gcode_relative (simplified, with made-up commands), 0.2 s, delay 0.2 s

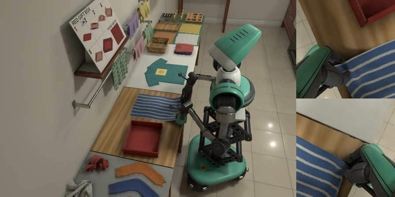R 340 -109 29, 32 68 -66, -3 -69 -72, 0, tips 16 47 121, 19 59 127, 3 52 123, -13 57 123, -30 61 111. L 345 103 28, 33 -68 -65, 3 -68 73, 0, tips 15 -43 122, 21 -55 126, 4 -54 125, -13 -59 123, -29 -59 111. Base. Camera 193 1238 1303, 22 -70 -68, -97 -25 -6

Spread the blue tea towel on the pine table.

T1 G91 G1 X0.0 Y0.0 Z0.0 A0.0 B0.0 C0.0 S45.0
T1 M100 (thumb) 0.4 3.7 -0.4
T1 M100 (index) 0.3 -1.5 0.7
T1 M100 (middle) 0.8 4.6 -0.3
T1 M100 (ring) -0.2 4.7 -1.2
T1 M100 (little) 0.2 1.2 -0.5
T2 G91 G1 X-0.5 Y0.2 Z-0.2 A0.1 B0.2 C0.0 S43.5
T2 M100 (thumb) 0.0 -2.3 -0.1
T2 M100 (middle) 0.2 -6.2 -0.6
T2 M100 (ring) 0.8 -3.2 -0.9
T2 M100 (little) 0.8 -3.0 -0.5
